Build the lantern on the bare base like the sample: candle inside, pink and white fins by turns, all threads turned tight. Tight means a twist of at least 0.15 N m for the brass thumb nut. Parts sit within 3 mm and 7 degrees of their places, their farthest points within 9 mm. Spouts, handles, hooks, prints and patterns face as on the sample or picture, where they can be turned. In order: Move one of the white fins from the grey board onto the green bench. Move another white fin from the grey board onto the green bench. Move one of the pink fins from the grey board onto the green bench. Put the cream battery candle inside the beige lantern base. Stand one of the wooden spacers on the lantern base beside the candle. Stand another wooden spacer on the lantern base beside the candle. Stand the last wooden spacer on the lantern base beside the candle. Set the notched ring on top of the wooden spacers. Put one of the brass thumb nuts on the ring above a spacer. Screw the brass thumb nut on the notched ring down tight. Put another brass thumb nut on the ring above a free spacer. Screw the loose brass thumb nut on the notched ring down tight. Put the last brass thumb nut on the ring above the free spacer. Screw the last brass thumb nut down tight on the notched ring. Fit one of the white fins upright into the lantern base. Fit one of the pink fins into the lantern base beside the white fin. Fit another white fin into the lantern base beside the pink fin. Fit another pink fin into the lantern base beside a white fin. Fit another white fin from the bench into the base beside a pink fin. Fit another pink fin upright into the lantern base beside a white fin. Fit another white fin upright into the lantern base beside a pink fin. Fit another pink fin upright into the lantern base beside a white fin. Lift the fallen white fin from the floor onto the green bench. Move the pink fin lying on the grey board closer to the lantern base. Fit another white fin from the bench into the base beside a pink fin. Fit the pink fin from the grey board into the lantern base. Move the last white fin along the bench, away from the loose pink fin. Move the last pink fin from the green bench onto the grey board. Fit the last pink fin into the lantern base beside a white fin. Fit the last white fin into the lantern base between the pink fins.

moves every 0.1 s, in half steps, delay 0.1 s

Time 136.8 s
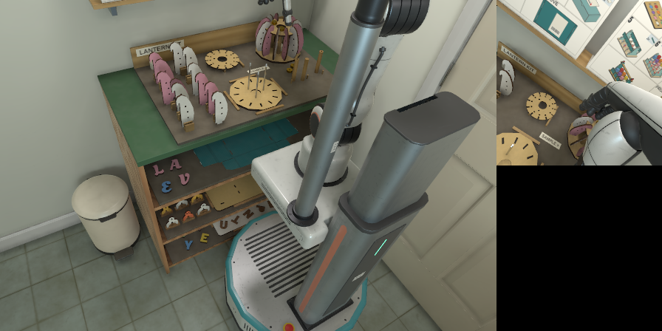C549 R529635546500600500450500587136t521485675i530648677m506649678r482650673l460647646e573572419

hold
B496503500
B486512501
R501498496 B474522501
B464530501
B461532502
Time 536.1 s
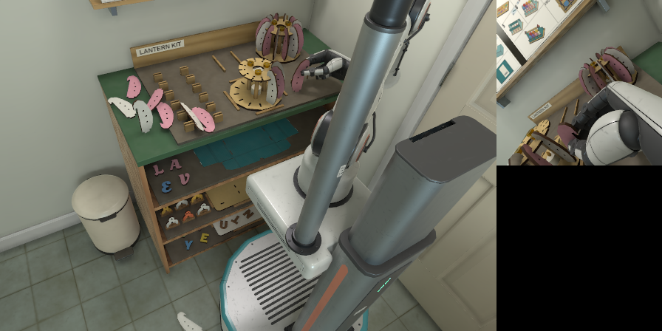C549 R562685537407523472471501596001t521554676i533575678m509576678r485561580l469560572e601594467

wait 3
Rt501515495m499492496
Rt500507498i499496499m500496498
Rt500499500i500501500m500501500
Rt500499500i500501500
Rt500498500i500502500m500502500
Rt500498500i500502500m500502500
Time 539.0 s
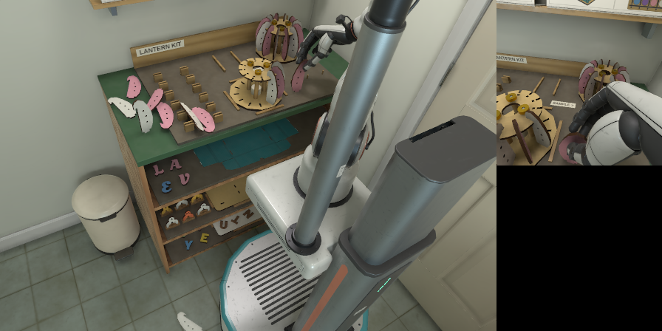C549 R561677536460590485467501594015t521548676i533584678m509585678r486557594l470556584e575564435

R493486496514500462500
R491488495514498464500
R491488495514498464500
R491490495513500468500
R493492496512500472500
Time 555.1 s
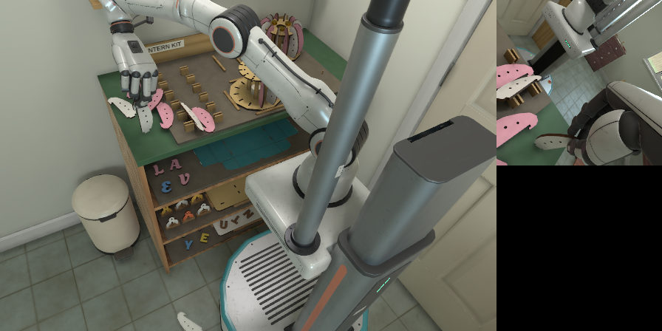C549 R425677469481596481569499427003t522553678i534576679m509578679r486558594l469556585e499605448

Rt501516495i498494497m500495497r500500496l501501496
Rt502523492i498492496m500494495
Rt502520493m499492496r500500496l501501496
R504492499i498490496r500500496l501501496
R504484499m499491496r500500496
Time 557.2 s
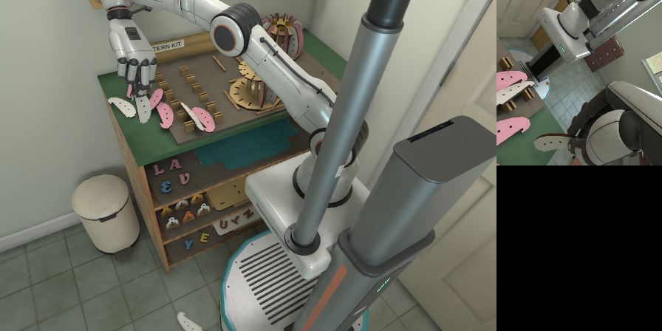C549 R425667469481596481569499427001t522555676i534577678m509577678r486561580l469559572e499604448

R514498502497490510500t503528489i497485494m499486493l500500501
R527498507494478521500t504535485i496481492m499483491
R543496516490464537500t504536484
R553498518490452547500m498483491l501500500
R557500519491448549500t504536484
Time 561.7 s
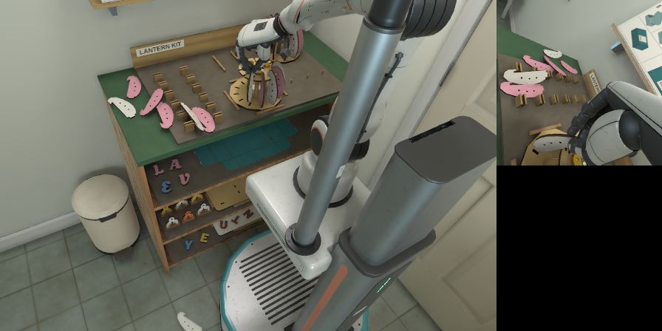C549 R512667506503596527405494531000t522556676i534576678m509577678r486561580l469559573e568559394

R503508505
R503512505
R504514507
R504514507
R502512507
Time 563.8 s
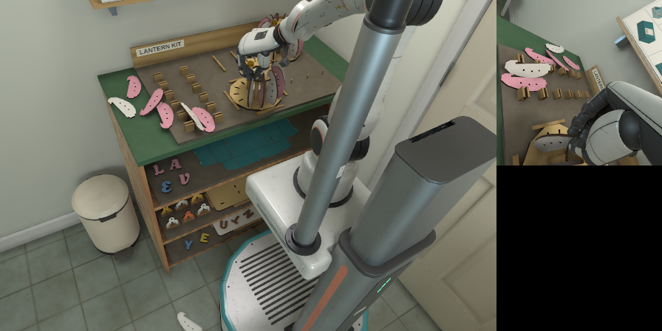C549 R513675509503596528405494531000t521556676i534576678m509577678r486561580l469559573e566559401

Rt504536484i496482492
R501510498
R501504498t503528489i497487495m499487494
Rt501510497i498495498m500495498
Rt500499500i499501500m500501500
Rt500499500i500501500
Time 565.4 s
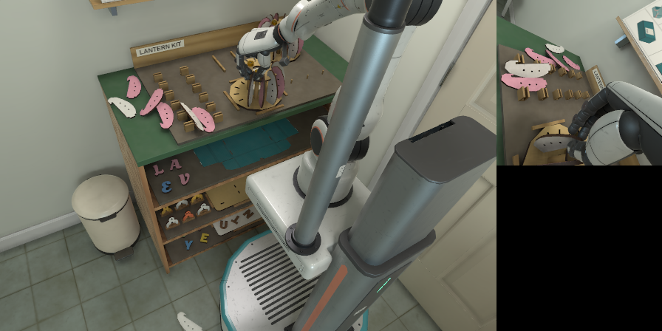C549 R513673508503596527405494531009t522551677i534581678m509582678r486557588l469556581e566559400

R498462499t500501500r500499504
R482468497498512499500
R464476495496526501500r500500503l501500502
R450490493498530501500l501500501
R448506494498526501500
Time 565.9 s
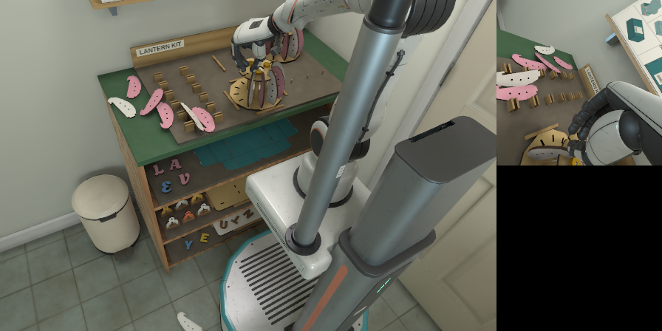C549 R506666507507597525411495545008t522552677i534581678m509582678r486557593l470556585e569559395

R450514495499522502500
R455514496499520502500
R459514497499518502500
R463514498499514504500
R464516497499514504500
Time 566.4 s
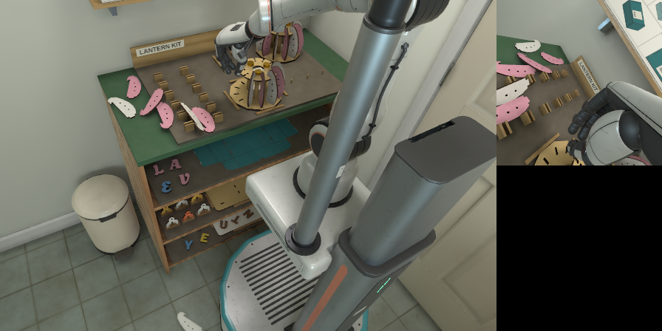C549 R495670507510597521420495560008t522552677i534581678m509582678r486557593l470556585e568559402

R466516497499514502500
R466516497499512502500
R465518499499514502500
R465518499499514502500
R463520498499514502500
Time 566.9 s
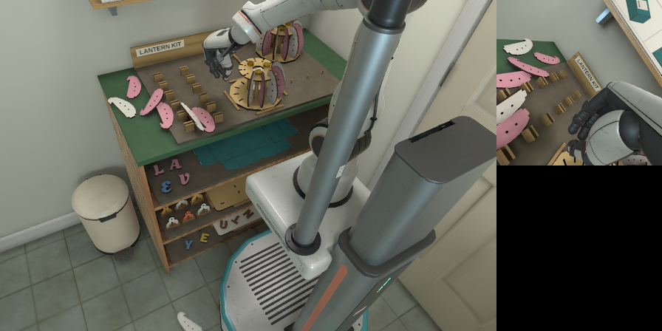C549 R485675506512597519429495570008t522552677i534581678m509582678r486557593l470556585e563559409

R457524499499516504500
R446530500499520504500
R432536500499526504500
R424542498499528504500
R428542499499526504500
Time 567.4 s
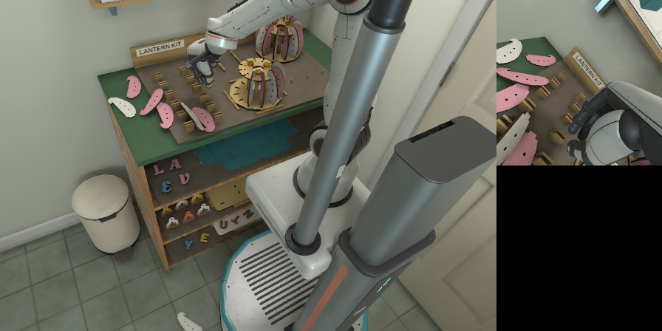C549 R468685506513598514445495583008t522552677i534581678m509582678r486557593l470556585e548561420

R440534499499522502500
R457524499501516502500
R475514500501510502500
R492504500
hold
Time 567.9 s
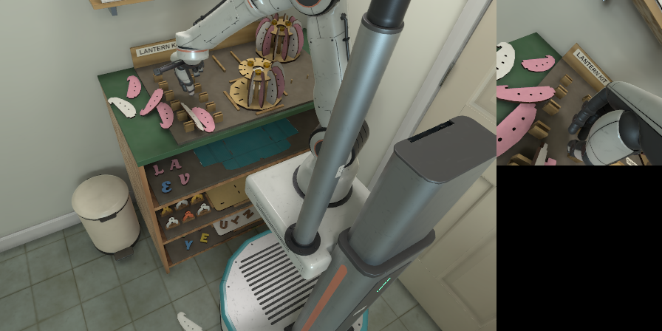C549 R458691505514598512457495590008t522552677i534581678m509582678r486557593l470556585e537565425

R502498499
hold
R502498499
R501496498
R498498499 B499498500
R496498499 B498496500
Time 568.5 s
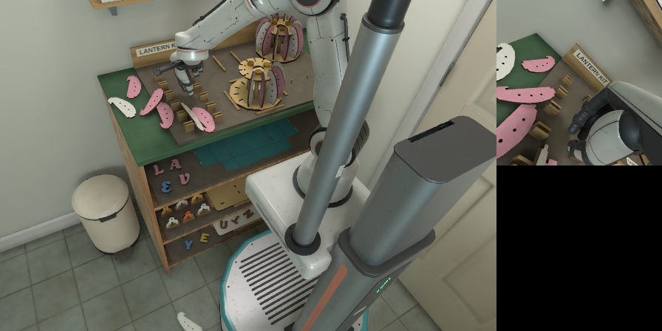C549 R457691505514598512456495590008t522552677i534581678m509582678r486557593l470556585e537565425

R494498498 B498495500
R490496499 B497495500
R486498498 B497493500
R484498498 B496492500
R484500500 B496491500
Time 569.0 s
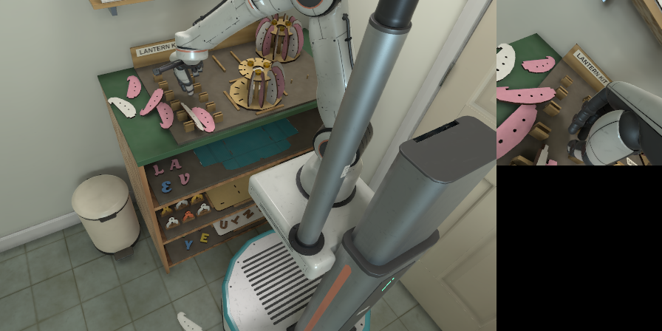C549 R457691505514598513456495590008t522552677i534581678m509582678r486557593l470556585e538566426

R480500499 B495490500
R478496498 B494489500
R478496496 B494488500
R474498497 B494487500
R473498499 B494486500
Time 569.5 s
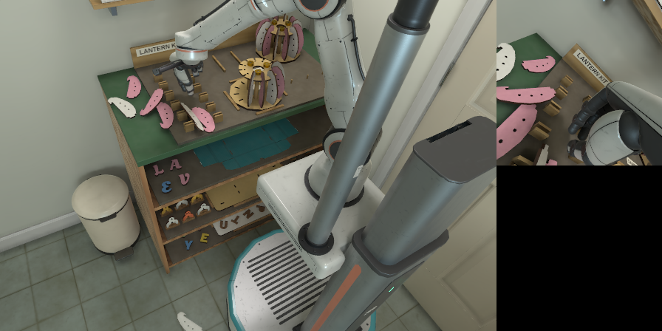C549 R457691505514598512456495590008t522552677i534581678m509582678r486557593l470556585e541568428

R471498499 B493486500
R472498497 B493486500
R470498496 B493485500
R469498498 B492485500
R469496498 B492485500
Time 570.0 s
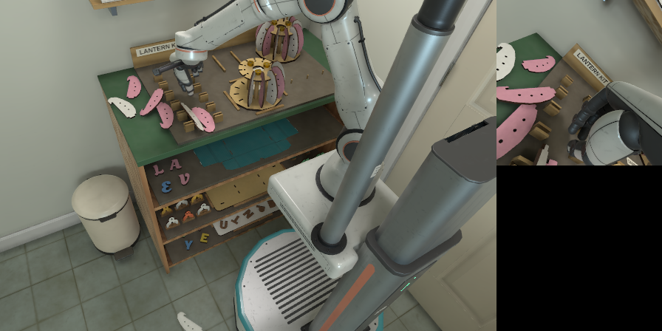C549 R457691505514598512456495590008t522552677i534581678m509582678r486557593l470556585e544571430

R470496496 B493485500
R468498498 B493485501
R469498498 B493485501
R472498497 B493486500
R471496499 B493486500
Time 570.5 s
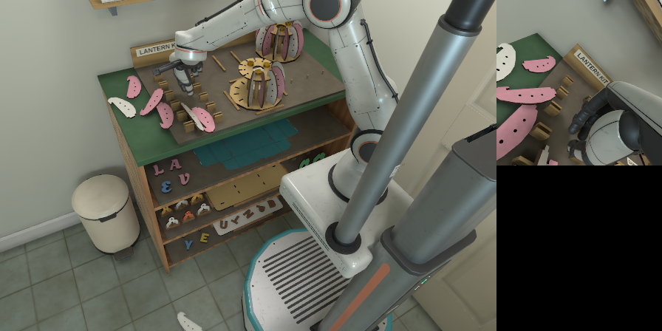C549 R457691505514598512456495590008t522552677i534581678m509582678r486557593l470556585e547575431

R473498499 B493486500
R476498498 B494487500
R476498498 B494488500
R476496498 B494489500
R482498497 B495490500
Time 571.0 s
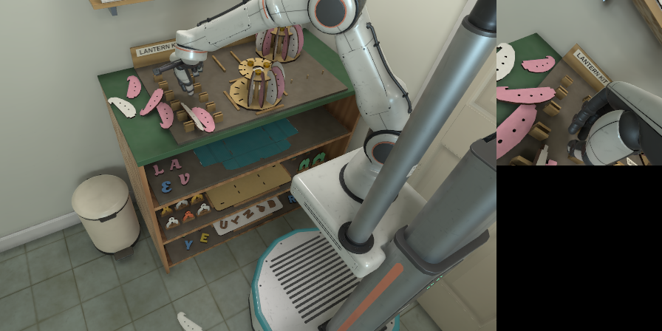C549 R457691505514598512456495590008t522552677i534581678m509582678r486557593l470556585e550578432

R484498498 B496491500
R484498498 B496492500
R486498498 B496493500
R490496497 B497494500
R492496498 B498495500
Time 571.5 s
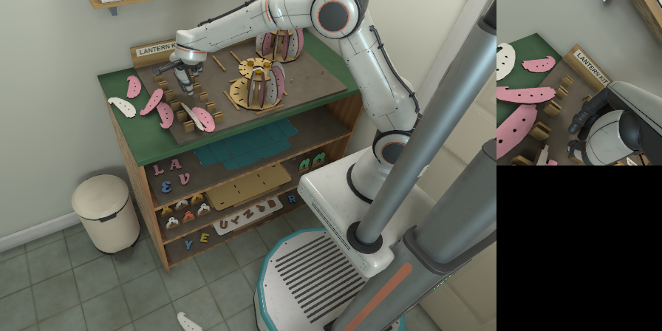C549 R457691505514598512456495590008t522552677i534581678m509582678r486557593l470556585e552580433

R496498499
B499498500
R500498500
hold
hold
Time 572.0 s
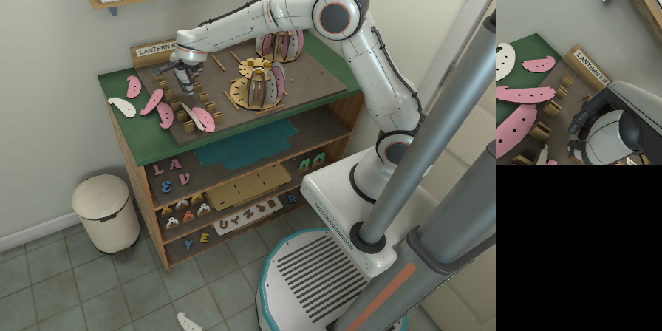C549 R458691505514598512456495590008t522552677i534581678m509582678r486557593l470556585e553581433

hold
R502506499
R502516499
R504532499
R504540501
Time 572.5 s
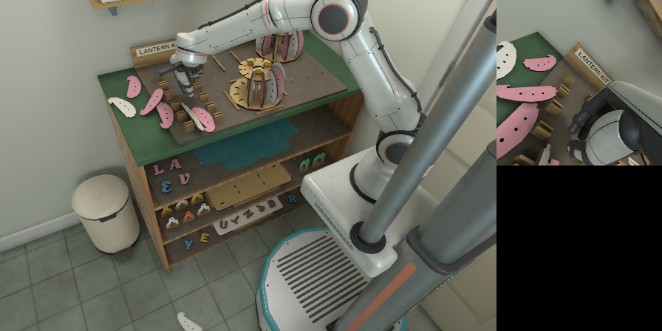C549 R457695505514598512456495590008t522552677i534581678m509582678r486557593l470556585e551582434

R502534501
R502522499
R502508499
hold
hold
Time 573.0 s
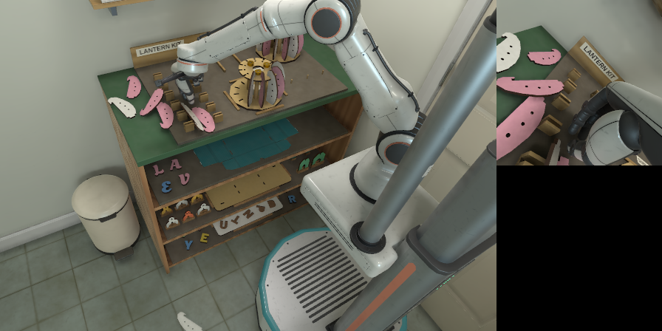C549 R457701505514598512456495590008t522552677i534581678m509582678r486557593l470556585e549584435

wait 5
R502500501
R502502501
R502506499
R502508499
R502508499
R502506501
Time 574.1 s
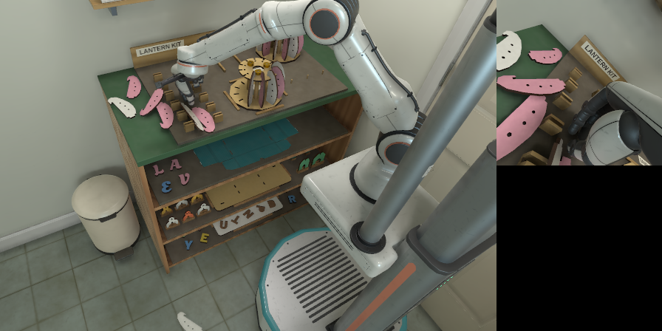C549 R457703505514598512456495590008t522552677i534581678m509582678r486557593l470556585e549585435

R502506499
R502504499
R502498499
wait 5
R505498497
R508498494
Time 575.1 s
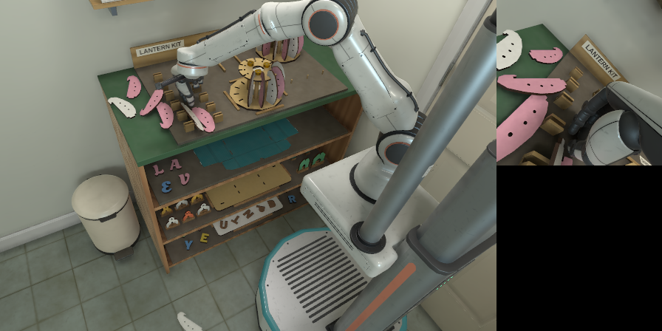C549 R457703505514598513456495590008t522552677i534581678m509582678r486557593l470556585e548585435

R508498492
R508498492
R509498490
R509498490i500499499
R509498490
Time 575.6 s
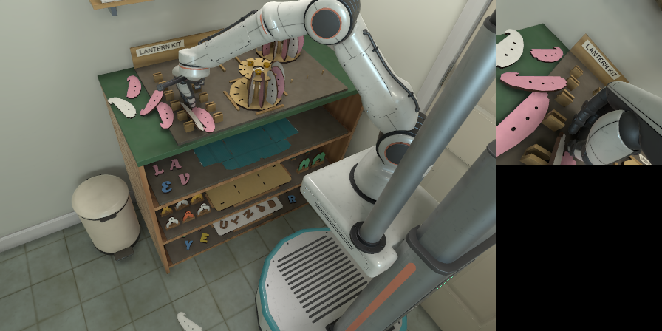C549 R459703503513598513456495590008t522552677i534582678m509582678r486557593l470556585e550584434

R509498490
R509498490t499499500i500501500
R509498490i500501501
R508498492
R507498489t500499500
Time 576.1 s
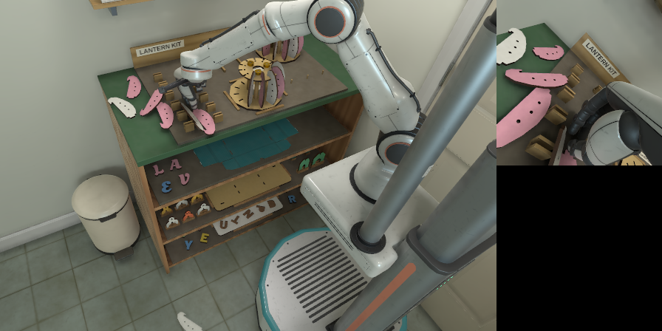C549 R461703501513598513456495590008t521552676i534582678m509582678r486557593l470556585e551582433

R507498489
R509498490
R509498490i500499500
R509498490
R509498490
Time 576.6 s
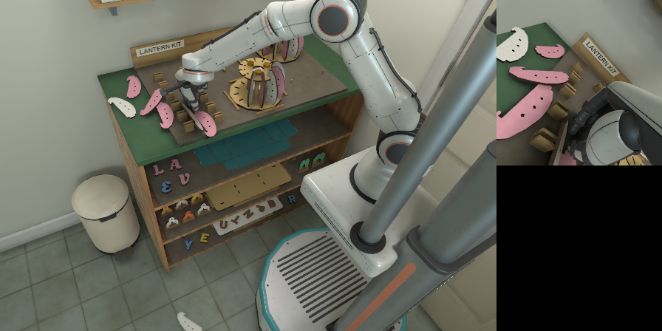C549 R462703498513598513456495590008t521552676i534581678m509582678r486557593l470556585e552581432

R509498490
R509498490
R508498492
R508498492
R509498490
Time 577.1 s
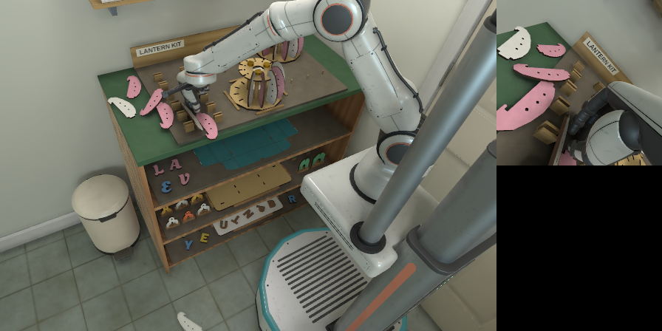C549 R464703496513598513456494590008t521552676i534581678m509582678r486557593l470556585e553580430

R508498492
hold
hold
R499496502
R499490504
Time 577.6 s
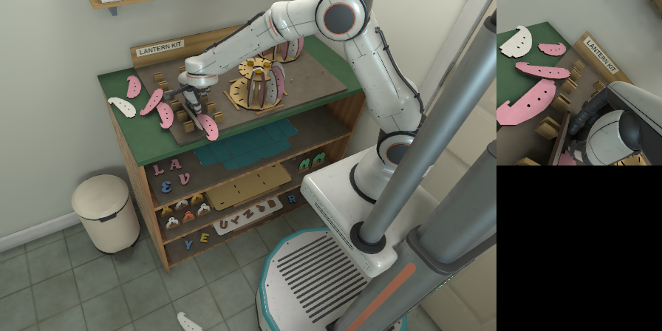C549 R465703495514598513456495590008t521552676i534581678m509582678r486557593l470556585e553579430

R498476506
R499460504
R501446502
R505444495501498498500t500497500i500503500m500503500
R515456469509482484500t500495500i500505500m500505500
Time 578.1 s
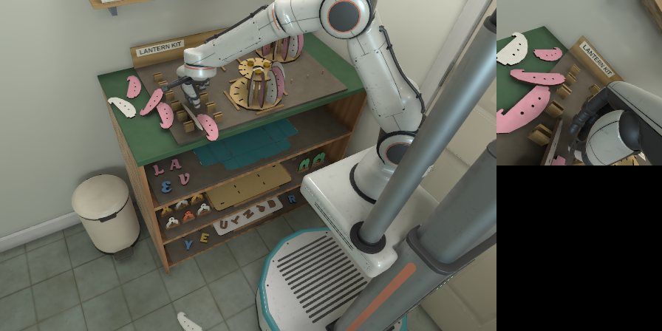C549 R464694496514598513456494590008t521552676i534581678m509582678r486557593l470556585e557576429

R525476438516464465500i500505500
R531488421520454456500m500502500
R534492420521450454500
R534496418519448453500
R534498420519448453500
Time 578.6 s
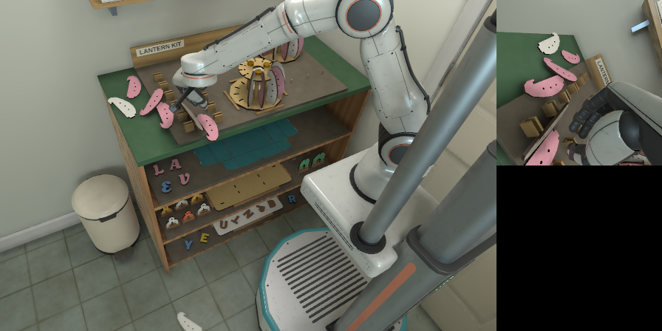C549 R472688480536586537426502567018t521547676i534586678m509586678r486557593l470556585e561571418

R533504424519448453500
R532510426519448453500
R531514432518450455500
R530516435518448455500
R528522441518448455500
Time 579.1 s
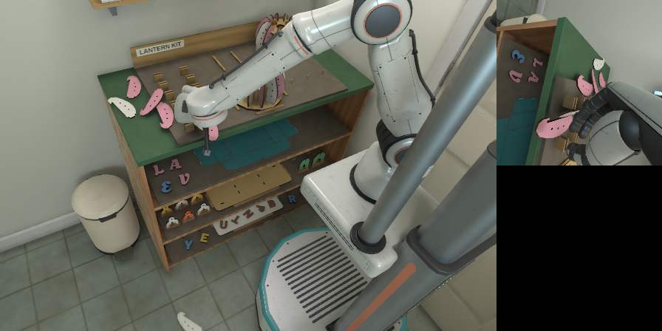C549 R480689462540558571408529528018t521547676i534586678m509586678r486557593l470556585e563570409

R529526446518448455500
R527528453518448457500
R527530460520448458500
R526532465520448456500
R524534473520450456500
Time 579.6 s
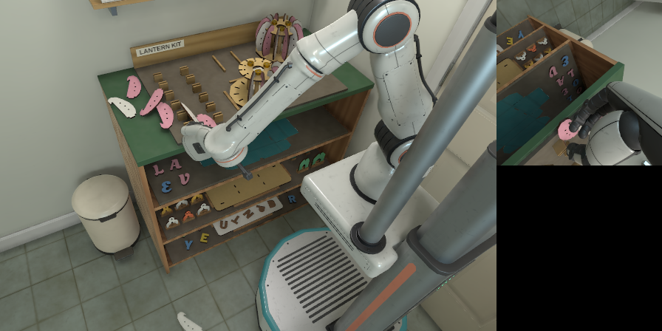C549 R486695450515529595423563493018t521547676i534586678m509586678r486557593l470556585e562571403

R524534481520450458500
R524534488522450458500
R522532494524450457500
R518532501525452455500
R518532511526454455500
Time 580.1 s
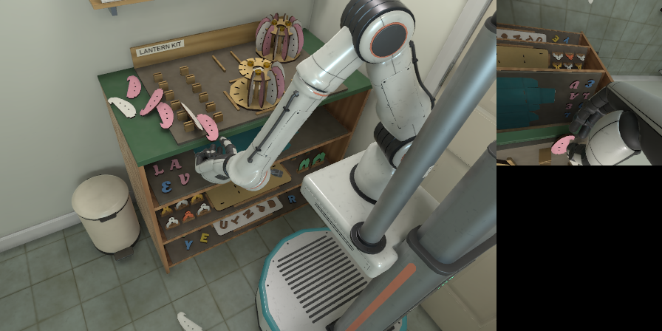C549 R489703446475508597462591482018t521547676i534586678m509586678r486557593l470556585e558573399

R515526521530458458500
R513520522526466465500
R507514519519476476500
hold
R503502503503498497500
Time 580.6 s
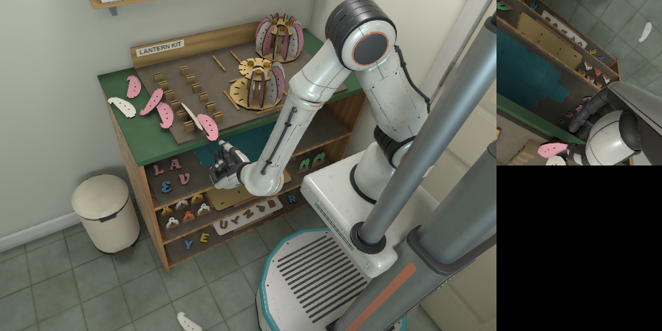C549 R490709450447500585496600498018t521547676i534586678m509586678r486557593l470556585e553577400

hold
hold
hold
hold
R501498502
hold
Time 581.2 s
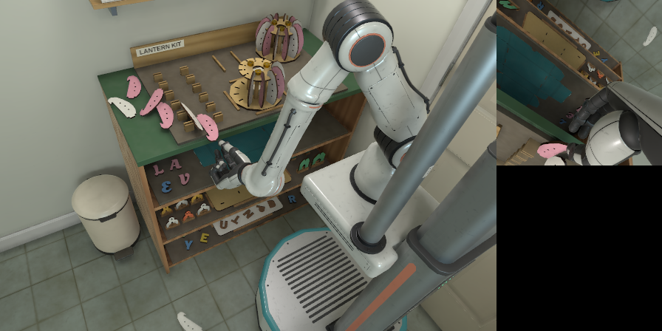C549 R490709450447499585496600498018t521547676i534586678m509586678r486557593l470556585e553577400

R501500502
hold
hold
hold
R496498507
R490498516
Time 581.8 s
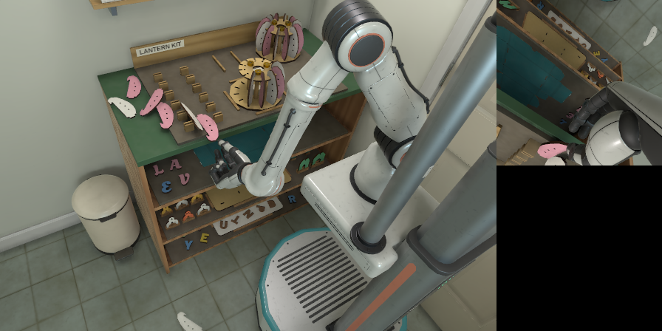C549 R490709451447499585496600498018t521547676i534586678m509586678r486557593l470556585e552577400

R486498521500502500500
R486498523
R486498523
R487498524
R490498522
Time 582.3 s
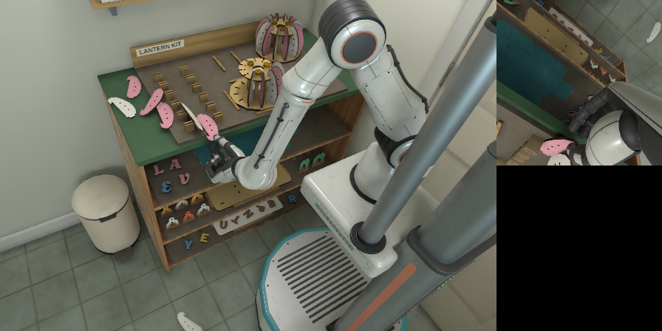C549 R486709457448499585497600499018t521547676i534586678m509586678r486557593l470556585e551578404

R491498518
R495498511
hold
hold
Rt500502501i500496500m500497500
Rt500504501i500494500m500495500
